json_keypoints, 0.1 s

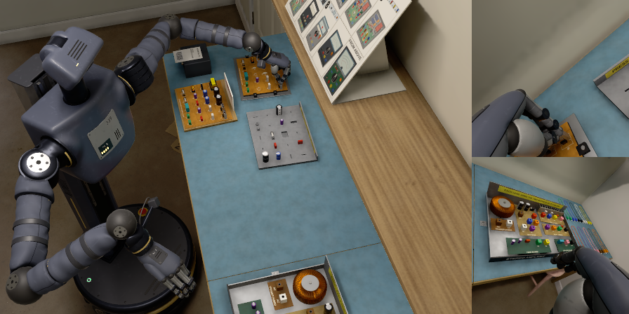R 542 -280 224, 0 0 -100, 100 0 0, 96, tips 15 -12 123, 21 106 124, 4 106 125, -13 107 122, -28 104 102. L 373 692 54, 2 1 -100, -80 -60 -2, 0, tips 15 -43 124, 24 -46 124, 7 -47 123, -10 -41 60, -21 -40 55. Base. Camera 1069 -730 1486, -35 53 -77, 87 49 -6
{"right": {"points": [541.5, -280.0, 344.0, 483.7, -279.7, 223.9, 599.7, -279.6, 224.1], "thumb": [15.0, -12.0, 123.1], "index": [21.1, 105.6, 124.2], "middle": [4.0, 106.3, 125.3], "ring": [-12.5, 106.7, 121.6], "little": [-28.1, 104.4, 102.2]}, "left": {"points": [370.3, 690.4, 174.2, 364.8, 685.6, 54.0, 380.8, 697.6, 54.5], "thumb": [15.1, -43.2, 123.8], "index": [24.4, -45.9, 124.2], "middle": [6.8, -47.2, 123.5], "ring": [-9.6, -41.2, 60.0], "little": [-20.9, -40.5, 54.6]}, "base": [0.0, 0.0, 0.000]}

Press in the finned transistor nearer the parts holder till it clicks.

{"right": {"points": [544.0, -277.1, 344.2, 486.0, -277.1, 224.2, 602.0, -277.1, 224.2]}, "left": {"points": [369.3, 690.3, 175.0, 360.9, 684.1, 55.1, 376.9, 696.1, 55.0], "thumb": [18.2, -67.2, 112.3], "index": [20.3, -37.5, 120.2], "middle": [5.0, -38.2, 119.0], "ring": [-9.6, -41.1, 58.5], "little": [-21.0, -40.4, 52.6]}, "base": [0.0, 0.0, -0.001]}
